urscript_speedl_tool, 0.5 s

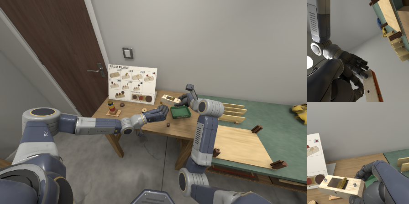R 145 421 443, -59 72 37, 54 1 84, 32, tips 15 26 124, 23 72 125, 6 73 125, -10 43 56, -22 41 51. L 69 424 408, 51 0 86, -83 26 49, 0, tips 15 -41 123, 17 -52 126, 7 -44 68, -10 -41 61, -21 -40 55. Base. Head 6 43. Camera 625, 0 68 73, 100 0 0

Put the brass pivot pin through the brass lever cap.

speedl(in_tool([0.000, 0.000, 0.000, 0.00, 0.00, 0.00]), a=5) # right
rq_move(210) # right
set_thumb([0.000, 0.000, 0.000]) # right
set_index([0.000, 0.000, 0.000]) # right
set_middle([0.000, 0.000, 0.000]) # right
set_ring([0.000, 0.000, 0.000]) # right
set_little([0.000, 0.000, 0.000]) # right
speedl(in_tool([0.000, 0.000, 0.000, 0.00, 0.00, 0.00]), a=5) # left
rq_move(120) # left
set_thumb([-0.001, 0.094, 0.007]) # left
set_index([-0.005, -0.103, 0.001]) # left
set_middle([0.000, 0.001, 0.010]) # left
set_ring([0.000, 0.000, 0.004]) # left
set_little([-0.001, 0.000, 0.003]) # left
set_base([0.000, 0.000, 0.000])
set_head([0.00, 0.00])
